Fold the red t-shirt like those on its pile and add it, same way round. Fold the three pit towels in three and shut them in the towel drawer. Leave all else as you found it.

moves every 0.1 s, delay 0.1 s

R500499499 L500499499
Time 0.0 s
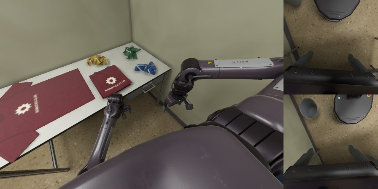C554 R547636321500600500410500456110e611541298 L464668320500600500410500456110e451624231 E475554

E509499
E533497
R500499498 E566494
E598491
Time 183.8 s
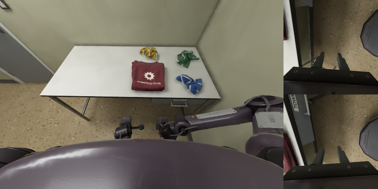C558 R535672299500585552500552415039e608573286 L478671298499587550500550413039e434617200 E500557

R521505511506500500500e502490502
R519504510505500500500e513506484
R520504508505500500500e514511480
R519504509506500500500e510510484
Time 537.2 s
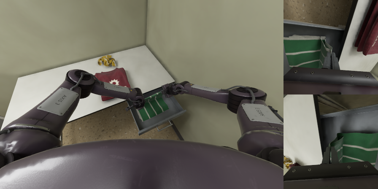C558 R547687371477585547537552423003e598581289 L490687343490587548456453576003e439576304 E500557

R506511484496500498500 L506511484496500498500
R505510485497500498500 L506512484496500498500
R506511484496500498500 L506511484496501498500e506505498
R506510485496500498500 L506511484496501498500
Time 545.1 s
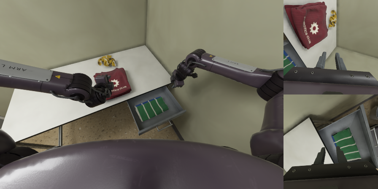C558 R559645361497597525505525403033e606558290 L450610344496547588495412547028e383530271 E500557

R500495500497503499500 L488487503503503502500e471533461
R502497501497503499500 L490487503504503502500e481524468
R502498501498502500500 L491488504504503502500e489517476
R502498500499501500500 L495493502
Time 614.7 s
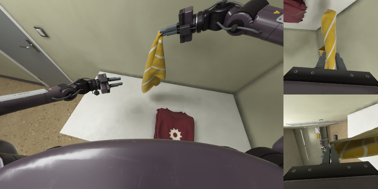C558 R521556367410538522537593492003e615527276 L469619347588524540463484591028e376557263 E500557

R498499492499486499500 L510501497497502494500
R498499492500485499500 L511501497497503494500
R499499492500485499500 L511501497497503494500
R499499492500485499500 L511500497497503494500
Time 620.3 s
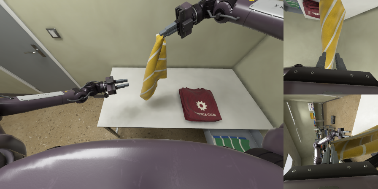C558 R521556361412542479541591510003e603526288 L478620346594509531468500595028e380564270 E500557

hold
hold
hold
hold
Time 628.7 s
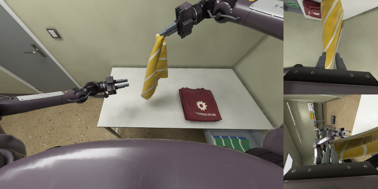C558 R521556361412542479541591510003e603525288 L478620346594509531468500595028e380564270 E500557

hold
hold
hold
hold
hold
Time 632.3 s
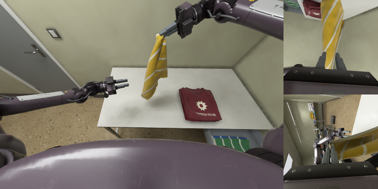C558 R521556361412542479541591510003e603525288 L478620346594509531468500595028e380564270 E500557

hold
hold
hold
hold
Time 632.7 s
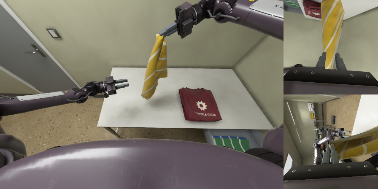C558 R521556361412542479541591510003e603525288 L478620346594509531468500595028e380564270 E500557

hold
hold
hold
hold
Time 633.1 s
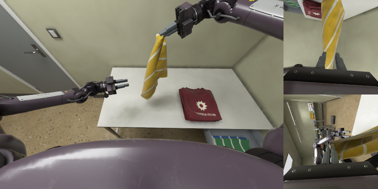C558 R521556361412542479541591510003e603525288 L478620346594509531468500595028e380564270 E500557

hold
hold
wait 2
L502499498500499500500
L510499495501495499500
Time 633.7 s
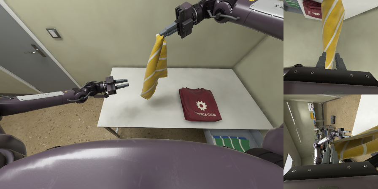C558 R521556361412542479541591510003e603525288 L478620346594509532468500595028e380564270 E500557

L518500491501492498500
L521500489501490498500
L522499490501489498503
L522500490501489498500
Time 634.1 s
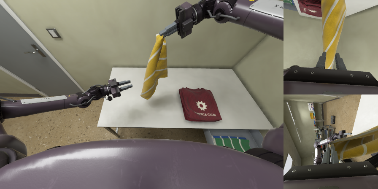C558 R521556361412542479541591510003e603525288 L484620344591507542458500591028e381567269 E500557

L521500490501489498500
L521500493501490498500
L522500495501490498500e514515513
L523501497501490498500
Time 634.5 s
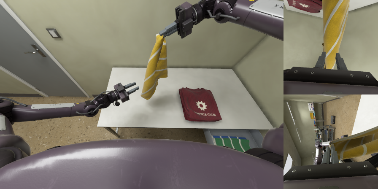C558 R521556361412542479541591510003e603525288 L495621340582503557443500582031e385574273 E500557

L523501499501491499500
L523501500501491499500
L521500500501491499503
L513500498501494499500
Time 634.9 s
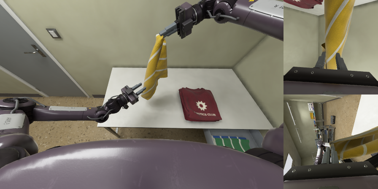C558 R521557361412542479541591510003e603526288 L505622340573501568432500573031e393584278 E500557

L504499498
L499499499500500500500
hold
hold
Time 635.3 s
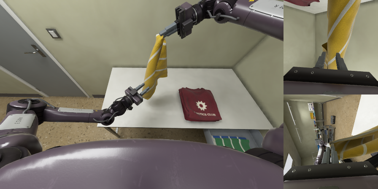C558 R521556361412542479541591510003e602526288 L507621341570500571429500570034e394585278 E500557

L500500498
hold
hold
hold
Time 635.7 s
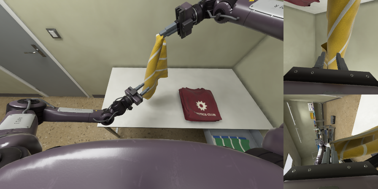C558 R521556361412542479541591510003e603526288 L507622340571500571429500571034e394585278 E500557

hold
hold
hold
L500499498
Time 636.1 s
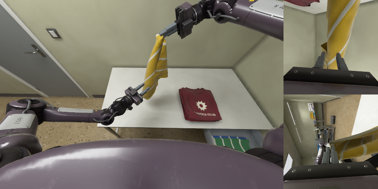C558 R521556361412542479541591510003e603526288 L507622340571500571429500571034e394585278 E500557

hold
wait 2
L503496498500502500500
L506492497500505500500
L507490497500506500500
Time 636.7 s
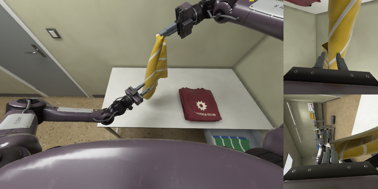C558 R521556361412542479541591510003e603526288 L509620340573500568432500573034e394584279 E500557

L507491497500505500500
L507491497501505500500
L507491497501506500500e501491507
L507491497500506500500
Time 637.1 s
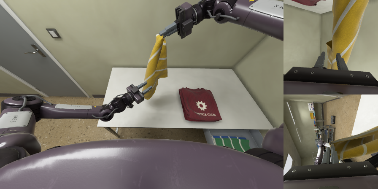C558 R521556361412542479541591510003e603526288 L512617339578500563437500578034e394582279 E500557

L507491498500505500500
L507493502500503500500
L506495505
L505496507
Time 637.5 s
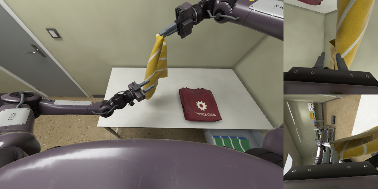C558 R521556361412542479541591510003e603526288 L515614340581500558442500581034e394579282 E500557

L505497507
L503498508
L501498508
L500498504
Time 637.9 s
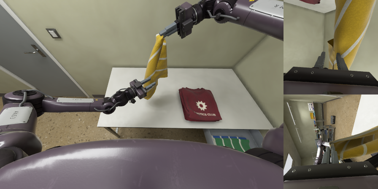C558 R521556361412542479541591510003e602526288 L517613344581500558442500581034e396578284 E500557

hold
hold
hold
L499500499
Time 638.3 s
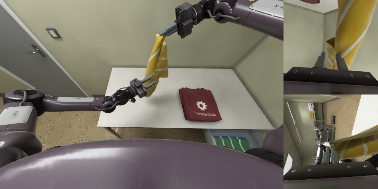C558 R521556361412542479541591510003e603526288 L517612345581500558442500581034e396578284 E500557

hold
hold
hold
hold
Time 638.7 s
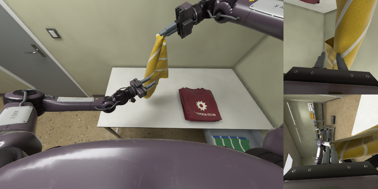C558 R521556361412542479541591510003e603526288 L517613345581500558442500581034e396578284 E500557

hold
hold
hold
hold
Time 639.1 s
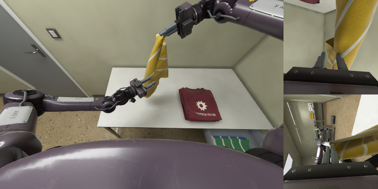C558 R521556361412542479541591510003e603526288 L517613345581500558442500581034e396578284 E500557

hold
hold
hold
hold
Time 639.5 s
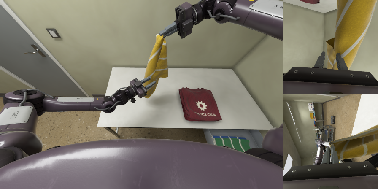C558 R521556361412542479541591510003e603526288 L517613345581500558442500581034e396578284 E500557

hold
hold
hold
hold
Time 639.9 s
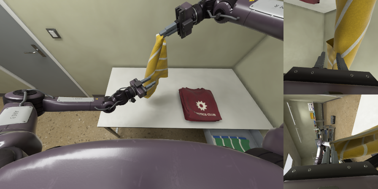C558 R521556361412542479541591510003e603526288 L517613345581500558442500581034e396578284 E500557

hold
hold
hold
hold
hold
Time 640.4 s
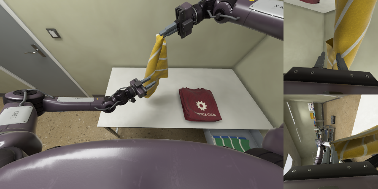C558 R521556361412542479541591510003e603526288 L517613345581500558442500581034e396578284 E500557

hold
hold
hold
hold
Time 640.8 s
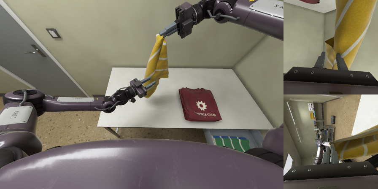C558 R521556361412542479541591510003e603526288 L517613345581500558442500581034e396578284 E500557

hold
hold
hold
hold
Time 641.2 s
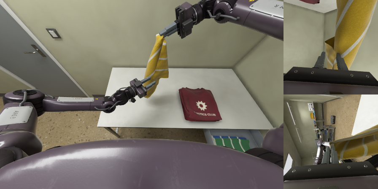C558 R521556361412542479541591510003e603526288 L517613345581500558442500581034e396578284 E500557

L501500501
L503500504500501500500
L504500505
L504500505
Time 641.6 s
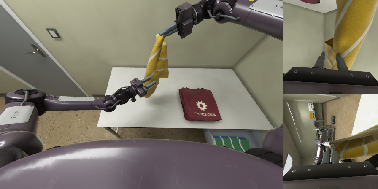C558 R521556361412542479541591510003e603526288 L518613347582500557443500582034e397579285 E500557

L505500504
L505499504
L505499503
L505499503
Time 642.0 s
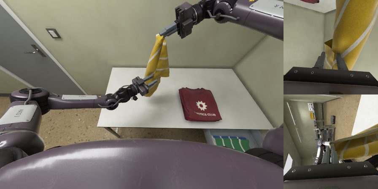C558 R521556361412542479541591510003e603526288 L520613349582500557443500582034e400579287 E500557

L505499503e508499507
L505499503
hold
hold
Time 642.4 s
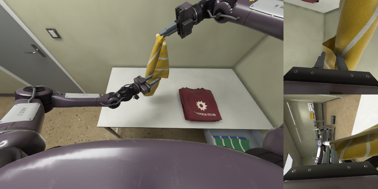C558 R521556361412542479541591510003e603525288 L523613351582500557443500582034e402579288 E500557

hold
hold
hold
hold
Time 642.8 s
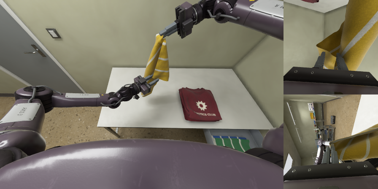C558 R521556361412542479541591510003e603525288 L523613351582500557443500582034e402579288 E500557

L500499499
hold
hold
hold
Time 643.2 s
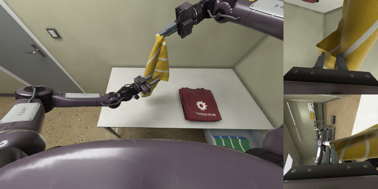C558 R521556361412542479541591510003e602525288 L523613351582500557443500582034e402579288 E500557

hold
hold
hold
hold
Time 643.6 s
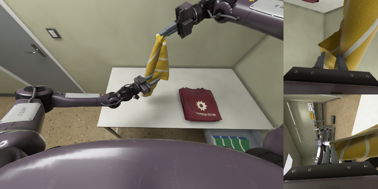C558 R521556361412542479541591510003e603525288 L523613351582500557443500582034e402579288 E500557

hold
hold
hold
hold
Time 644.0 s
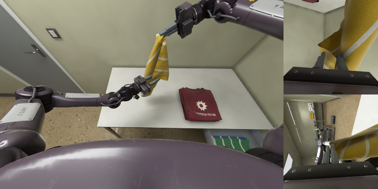C558 R521556361412542479541591510003e603525288 L523613351582500557443500582034e402579288 E500557

hold
hold
L499499499500500500466
hold
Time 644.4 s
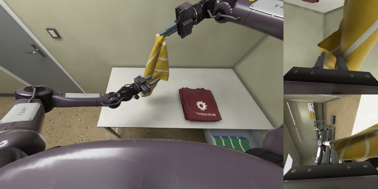C558 R521556361412542479541591510003e603525288 L523613351582500557443500582034e402579288 E500557

hold
hold
hold
hold
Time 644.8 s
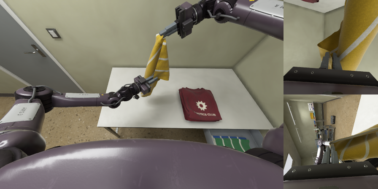C558 R521556361412542479541591510003e603525288 L523613351582500557443500582002e402579288 E500557

hold
hold
hold
hold
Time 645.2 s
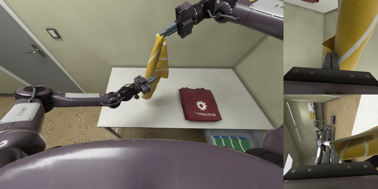C558 R521556361412542479541591510003e603525288 L523613351582500557443500582002e402579288 E500557

hold
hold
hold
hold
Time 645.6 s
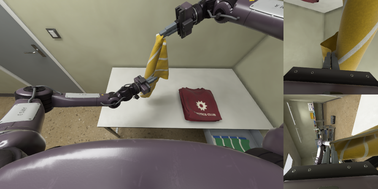C558 R521556361412542479541591510003e603525288 L523613351582500557443500582002e402579288 E500557

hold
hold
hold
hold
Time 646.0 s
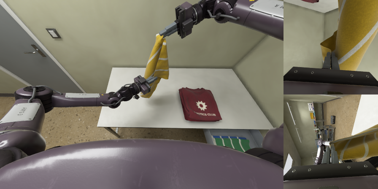C558 R521556361412542479541591510003e603525288 L523613351582500557443500582002e402579288 E500557

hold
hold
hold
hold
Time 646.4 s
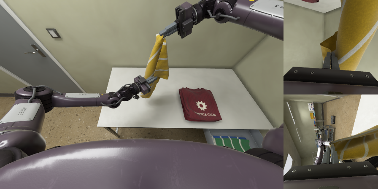C558 R521556361412542479541591510003e603525288 L523613351582500557443500582002e402579288 E500557

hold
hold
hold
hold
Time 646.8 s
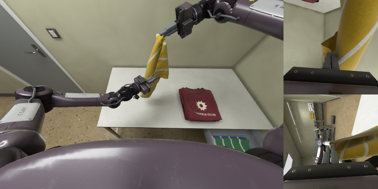C558 R521556361412542479541591510003e603525288 L523613351582500557443500582002e402579288 E500557

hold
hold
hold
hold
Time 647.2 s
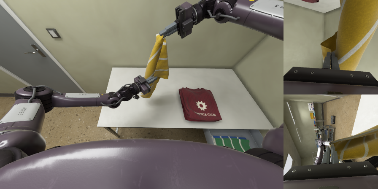C558 R521556361412542479541591510003e603525288 L523613351582500557443500582002e402579288 E500557

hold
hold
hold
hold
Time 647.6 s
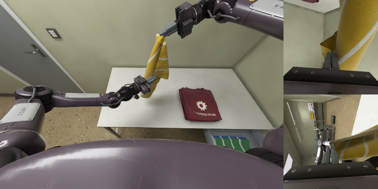C558 R521556361412542479541591510003e603525288 L523613351582500557443500582002e402579288 E500557

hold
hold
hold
R502500499500506499500 L492499499501499505500
R505500500499512498500 L484499500502498510500
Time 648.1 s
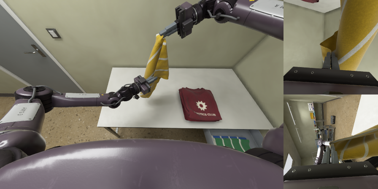C558 R521557361411542482542591508003e604525286 L521613351582502558442498582002e401578288 E500557

R507499500499514498500 L480499501502498512500
R507500500499514498500 L481499501502499512500
R507501501498513498500 L481500501501499512500
R507502502498513498500 L481500502501498512500
